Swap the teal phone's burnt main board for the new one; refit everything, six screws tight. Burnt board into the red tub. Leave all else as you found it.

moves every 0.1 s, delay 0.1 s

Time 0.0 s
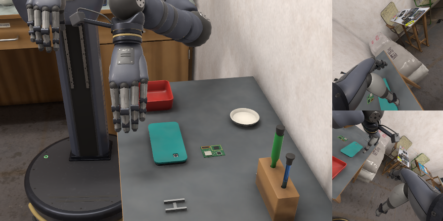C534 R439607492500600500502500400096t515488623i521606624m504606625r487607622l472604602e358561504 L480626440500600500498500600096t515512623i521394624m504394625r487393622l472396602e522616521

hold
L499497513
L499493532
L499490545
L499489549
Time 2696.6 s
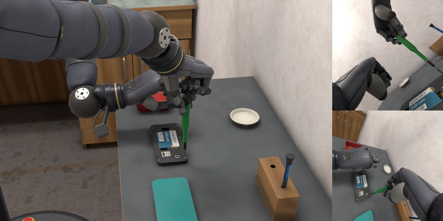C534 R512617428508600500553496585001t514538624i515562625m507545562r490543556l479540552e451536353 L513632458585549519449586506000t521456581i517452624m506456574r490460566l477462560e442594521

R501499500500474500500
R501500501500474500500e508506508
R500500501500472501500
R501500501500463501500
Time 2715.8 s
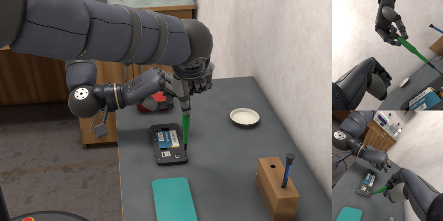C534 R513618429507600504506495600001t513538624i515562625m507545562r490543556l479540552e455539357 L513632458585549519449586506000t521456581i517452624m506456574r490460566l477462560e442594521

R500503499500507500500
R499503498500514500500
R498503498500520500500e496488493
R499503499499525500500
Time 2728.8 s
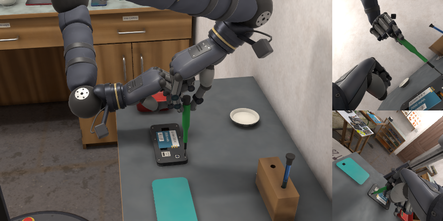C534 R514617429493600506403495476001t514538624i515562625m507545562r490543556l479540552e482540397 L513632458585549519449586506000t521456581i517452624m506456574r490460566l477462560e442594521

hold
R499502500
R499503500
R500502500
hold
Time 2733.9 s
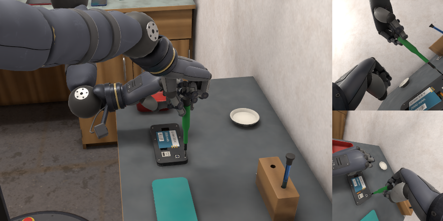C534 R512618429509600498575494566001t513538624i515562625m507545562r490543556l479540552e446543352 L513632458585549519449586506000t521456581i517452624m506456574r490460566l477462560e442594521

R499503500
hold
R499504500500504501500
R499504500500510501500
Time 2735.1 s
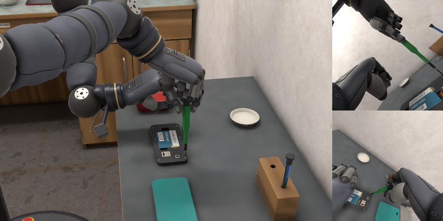C534 R512618430505600493600495493001t513538624i515562625m507545562r490543556l479540552e448560363 L513632458585549519449586506000t521456581i517452624m506456574r490460566l477462560e442594521

R500503499499513500500
hold
hold
R499503500
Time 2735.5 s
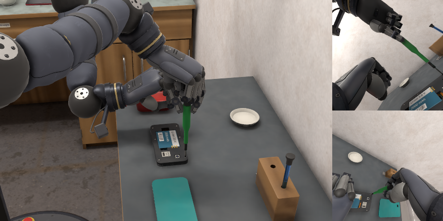C534 R512618430504600492598494482001t513538624i515562625m507545562r490543556l479540552e449562366 L513632458585549519449586506000t521456581i517452624m506456574r490460566l477462560e442594521

R499501500
R499499500
R500497499
R500496499500499500500
R499497499500490500500e497489490
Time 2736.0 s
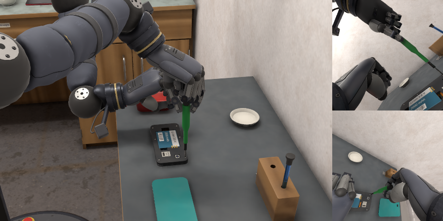C534 R512617430504600492598495482001t514538624i515562625m507545562r490543556l479540552e449562365 L513632458585549519449586506000t521456581i517452624m506456574r490460566l477462560e442594521

R499499499500477500500
R499500498500463501500
R499501498501453501500
R499500498501453500500e494466477
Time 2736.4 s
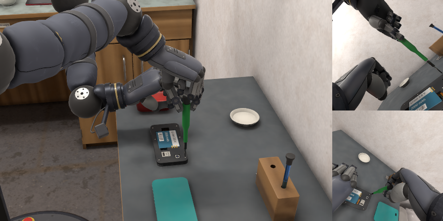C534 R512617429505600493597496522001t514538624i515562625m507545562r490543556l479540552e445552356 L513632458585549519449586506000t521456581i517452624m506456574r490460566l477462560e442594521

R500499498501458500500
R501499499501463500500
R502499500501469500500e515467498
R501499499501474500500
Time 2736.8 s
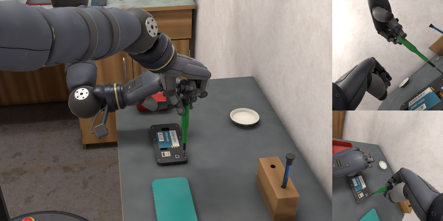C534 R512617429508600498568496573001t514538624i515562625m507545562r490543556l479540552e448538352 L513632458585549519449586506000t521456581i517452624m506456574r490460566l477462560e442594521

R501499498500477500500
R501500498500477500500
R501500499500475500500
R501500500500472500500e506509507
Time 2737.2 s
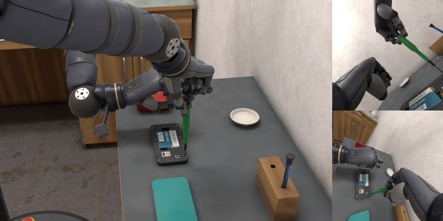C534 R512617428508600501543496590001t514538624i515562625m507545562r490543556l479540552e453533353 L513632458585549519449586506000t521456581i517452624m506456574r490460566l477462560e442594521

R501500501500471500500
R501499501501468500500
R501499501500460501500
R502500501500451500500e529509532
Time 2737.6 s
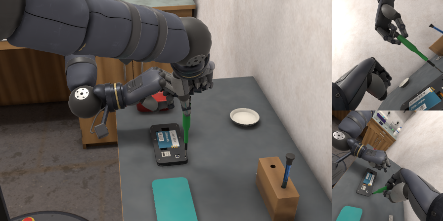C534 R513617428507600504501496600001t514538624i515562625m507545562r490543556l479540552e456538357 L513632458585549519449586506000t521456581i517452624m506456574r490460566l477462560e442594521

R502500501500447500500
R503500501500446500500
R502500502499446500500e533500549
R501500502499446500500
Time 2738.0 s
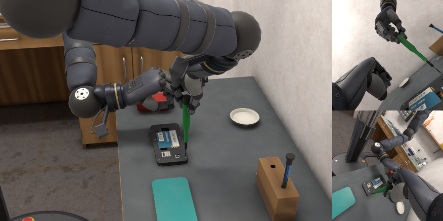C534 R513617429501600509426495567001t514538624i515562625m507545562r490543556l479540552e472541378 L513632458585549519449586506000t521456581i517452624m506456574r490460566l477462560e442594521

R501499501499446500500e525495548
R501500501499448500500
R502500500498457499500
R501501500498469499500
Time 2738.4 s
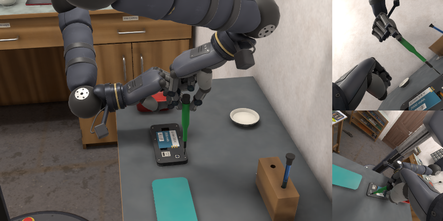C534 R514617429495599509400495505001t514538624i515562625m507545562r490543556l479540552e480540392 L513632458585549519449586506000t521456581i517452624m506456574r490460566l477462560e442594521

R500500500499483499500
R500501499
hold
hold
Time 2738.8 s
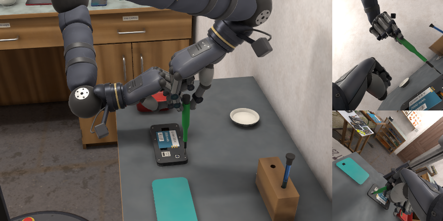C534 R514617429494600506403495476001t514538624i515562625m507545562r490543556l479540552e481539397 L513632458585549519449586506000t521456581i517452624m506456574r490460566l477462560e442594521

hold
R500501501
hold
R499501500
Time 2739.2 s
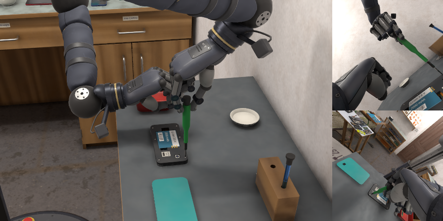C534 R514618429494600506403496476001t514538624i515562625m507545562r490543556l479540552e481540397 L513632458585549519449586506000t521456581i517452624m506456574r490460566l477462560e442594521

hold
hold
hold
R500500500e501497501
R500501500
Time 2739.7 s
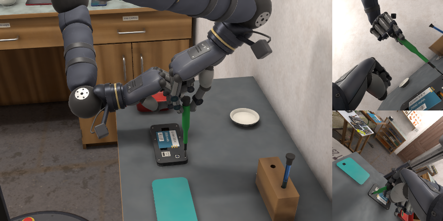C534 R514618429494600506403496476001t514538624i515562625m507545562r490543556l479540552e481540397 L513632458585549519449586506000t521456581i517452624m506456574r490460566l477462560e442594521

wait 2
R500502500
R500503500
hold
R499503500
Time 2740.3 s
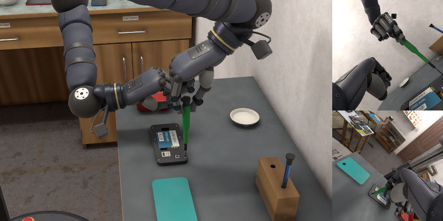C534 R514618429494600506403496476001t514538624i515562625m507545562r490543556l479540552e482539397 L513632458585549519449586506000t521456581i517452624m506456574r490460566l477462560e442594521

R500503499500505500500
R500503498500512500500
R500503498500520500500
R499503498500525500500
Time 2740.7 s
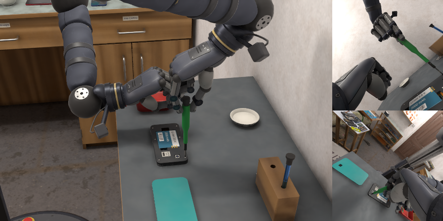C534 R513618429495600506401496488001t513538624i515562625m507545562r490543556l479540552e481540396 L513632458585549519449586506000t521456581i517452624m506456574r490460566l477462560e442594521

R499503499500527500500e494503483
R499503499500527500500
R500503499500522500500
R500503499500516500500
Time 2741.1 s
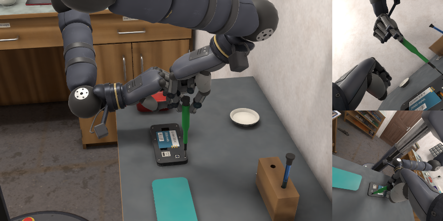C534 R513618429498600508404496528001t513538624i515562625m507545562r490543556l479540552e477541387 L513632458585549519449586506000t521456581i517452624m506456574r490460566l477462560e442594521

R500503499500509500500
hold
hold
hold
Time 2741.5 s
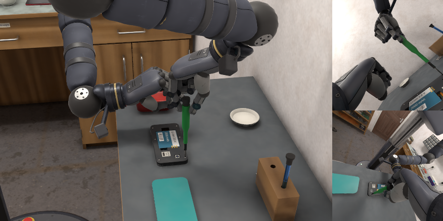C534 R513618429498600508407496536001t513538624i515562625m507545562r490543556l479540552e476541385 L513632458585549519449586506000t521456581i517452624m506456574r490460566l477462560e442594521

R500503500500506500500
R500503499500513500500
R499503498500520500500e491500482
R499503498500525500500
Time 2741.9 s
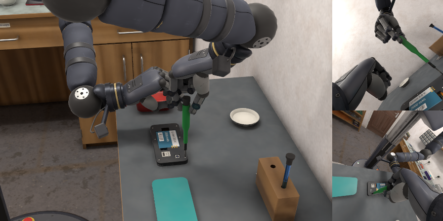C534 R513618429500600508414496551001t513538624i515562625m507545562r490543556l479540552e474541381 L513632458585549519449586506000t521456581i517452624m506456574r490460566l477462560e442594521

R498503498500527500500
R498503499500527500500
R499503499500522500500
R500503499500516500500
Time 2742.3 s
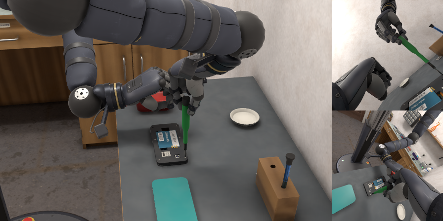C534 R513618429503600508435496576001t513538624i515562625m507545562r490543556l479540552e469542373 L513632458585549519449586506000t521456581i517452624m506456574r490460566l477462560e442594521

R500503500500509500500e495499493
hold
hold
hold
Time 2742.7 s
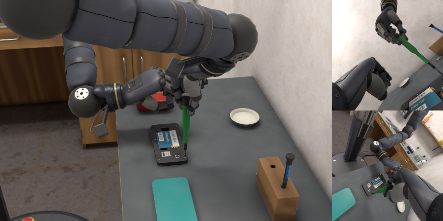C534 R513618429503600508444496583001t513538624i515562625m507545562r490543556l479540552e467541370 L513632458585549519449586506000t521456581i517452624m506456574r490460566l477462560e442594521

R499503499500506500500
R499503498500513500500
R499503498500520500500
R499503499500525500500e486496482
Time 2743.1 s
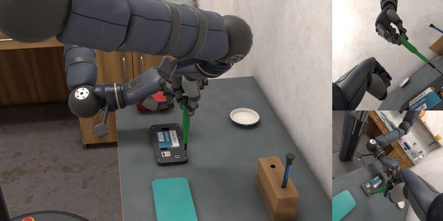C534 R513618429504600507455496589000t512538624i515562625m507545562r490543556l479540552e465541368 L513632458585549519449586506000t521456581i517452624m506456574r490460566l477462560e442594521

R498503499500527500500
R498503499500527500500
R499503499500522500500
R499503499500516500500
